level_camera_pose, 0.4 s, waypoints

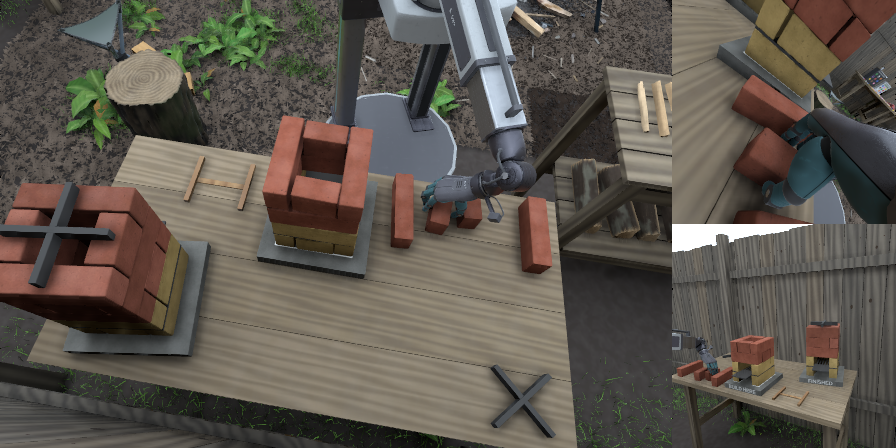R 320 935 504, -1 100 1, -96 -1 29, 64, tips 15 9 122, 21 87 123, 4 87 122, -13 88 119, -28 88 104. Base. Camera 990, 4 90 44, 100 -4 0
R580734376499600501404499529064t500500500i500500500m500500500r500500500l500500500 B500500500

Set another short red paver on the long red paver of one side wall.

R580736376500600501404500529065t500499500m500500501l500501500
